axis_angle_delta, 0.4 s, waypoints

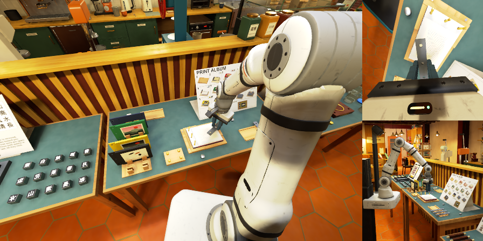R 480 54 100, 0 0 -100, 58 82 0, 23. Base. Head 9 49. Camera 1 162 667, 65 10 -75, 16 -99 0

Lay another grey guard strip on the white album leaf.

position: -2.1 6.8 1.0; rotation: 0.01 -0.01 1.00 36.3; gripper: 0.0
base: 0.0 0.0 0.0
head: -0.1 0.0
